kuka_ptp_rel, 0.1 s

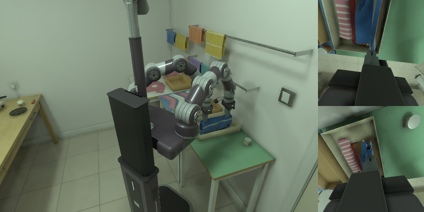R joints -1 55 9 75 -1 36 36, 568 -184 157, 7 -1 -100, -56 -83 -3, 2. L joints -39 42 23 80 -3 33 7, 418 -90 158, 3 1 -100, -55 -83 -2, 2. Torso joints 792. Base. Camera -573 -630 927, 61 61 -50, 68 -73 -6

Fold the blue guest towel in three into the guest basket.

R: PTP_REL {A1 -0.20, A2 -0.42, A3 -0.26, A4 -0.10, A5 0.95, A6 0.54, A7 -0.77}
R: GRIP(3.1)
L: PTP_REL {A1 0.49, A2 -0.74, A3 -0.24, A4 0.32, A5 -0.43, A6 0.82, A7 -0.17}
L: GRIP(3.1)
